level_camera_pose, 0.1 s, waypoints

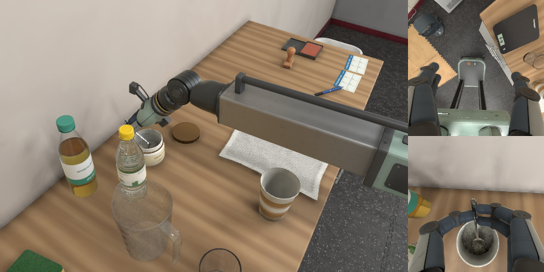R -162 627 678, -59 76 28, 41 -1 91, 2, tips 0 -11 130, 12 8 131, -12 8 131. L 150 387 -35, 0 100 0, -36 0 93, 126, tips 0 75 145, 12 -74 147, -12 -74 147. Camera 712, 4 69 72, 100 -5 0
R460657420441576528541499591002t500500500i500500500m500500500 L538597241500600500464500593126t500500500i500500500m500500500

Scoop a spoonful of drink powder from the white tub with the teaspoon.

R461658419445579528542498591000t500503498i500498499m500499498
